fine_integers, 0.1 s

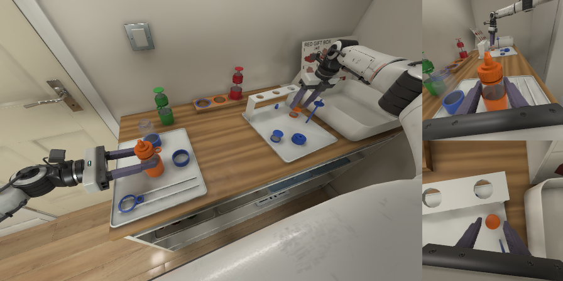R 551 -644 930, 19 -5 -98, -25 -97 0, 58. L 468 73 950, 14 -95 -27, -99 -15 0, 56. Base. Head -20 49. Camera 143 -27 1340, 62 -23 -75, -34 -94 0
55116,-64363,93007,30753,-3938,3104,5804,46793,7323,94965,15302,-13214,11587,5641,0,0,0,-3510,8494

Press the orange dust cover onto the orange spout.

55226,-64299,93088,30759,-3937,3104,5804,46806,7291,94958,15296,-13198,11584,4674,2,6,3,-3509,8492
